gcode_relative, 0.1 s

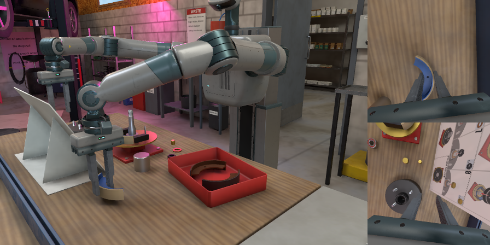R 731 -320 148, 0 0 -100, 100 8 0, 47. L 783 229 37, 0 0 -100, 100 7 0, 30. Camera 1043 963 437, -57 -77 -28, -80 60 -2

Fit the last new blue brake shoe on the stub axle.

T2 G91 G1 X0.1 Y-0.3 Z22.1 A0.0 B0.0 C0.0 S0.3
